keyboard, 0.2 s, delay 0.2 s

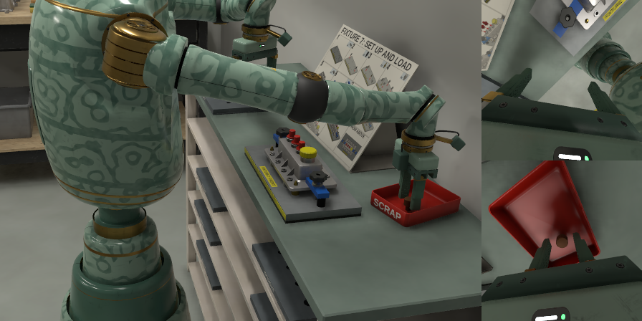R 384 658 1250, 1 100 0, 23 0 -97, 44. L 45 517 1574, -2 100 0, -73 -1 -68, 110. Base. Camera 691, 1 42 91, 100 -3 0

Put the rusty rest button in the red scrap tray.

R> d1 r9 s1
